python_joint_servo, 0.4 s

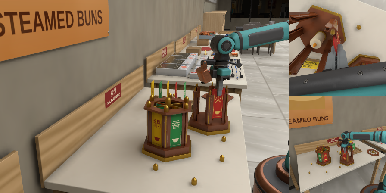R joints -31 -6 106 0 80 -3, 518 271 200, 0 0 -100, -56 83 0, 2. Camera 417 1602 580, 32 -90 -29, -94 -33 0
arm.servo_j([-0.535, -0.107, 1.851, 0.003, 1.397, -0.056])
arm.gripper.move(0.002)

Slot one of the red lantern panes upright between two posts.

arm.servo_j([-0.535, -0.102, 1.900, 0.003, 1.342, -0.056])
arm.gripper.move(0.000)
